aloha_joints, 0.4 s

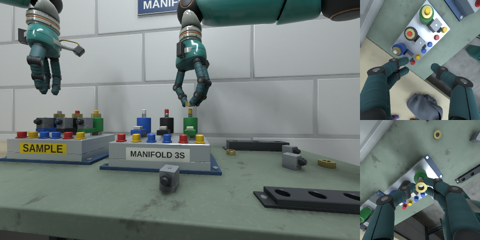R joints 132 38 -70 80 106 -102 -159, 504 16 157, 0 1 -100, -60 -80 -1, 16, tips 0 -16 145, 12 15 146, -12 17 147. L joints 128 98 -73 96 -70 109 -110, 463 397 194, 1 0 -100, -77 -63 -1, 45, tips 0 31 145, 12 -31 147, -12 -31 146. Torso joints 370. Base. Head 6 0. Camera 183 9 105, 99 10 0, 10 -99 0
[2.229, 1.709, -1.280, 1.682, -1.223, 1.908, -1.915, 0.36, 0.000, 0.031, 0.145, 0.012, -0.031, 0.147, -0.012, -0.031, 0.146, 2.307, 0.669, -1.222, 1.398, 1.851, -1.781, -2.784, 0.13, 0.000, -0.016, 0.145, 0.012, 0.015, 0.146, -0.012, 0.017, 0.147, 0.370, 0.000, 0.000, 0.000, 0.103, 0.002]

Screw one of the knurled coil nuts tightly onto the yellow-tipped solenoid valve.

[2.229, 1.710, -1.280, 1.683, -1.223, 1.908, -1.915, 0.36, 0.000, 0.032, 0.145, 0.012, -0.031, 0.147, -0.012, -0.030, 0.146, 2.283, 0.659, -1.225, 1.384, 1.851, -1.780, -2.795, 0.01, 0.000, -0.004, 0.140, 0.012, 0.007, 0.143, -0.012, 0.006, 0.143, 0.370, 0.000, 0.000, 0.000, 0.103, 0.000]
